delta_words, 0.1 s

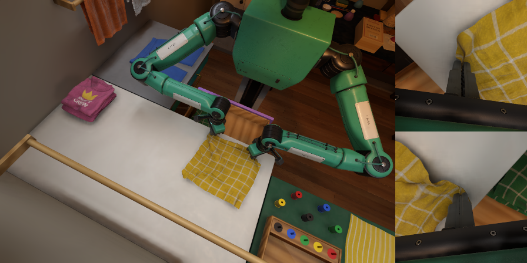R 151 870 489, 0 100 0, -34 0 94, 0. L 346 871 370, 0 100 0, -93 0 -36, 2. Base. Camera 1664, 8 87 49, 100 -9 0

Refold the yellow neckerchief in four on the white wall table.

R left 1 up 8 tipaway 0 L down 2 tipaway 0 close 2 B500500500
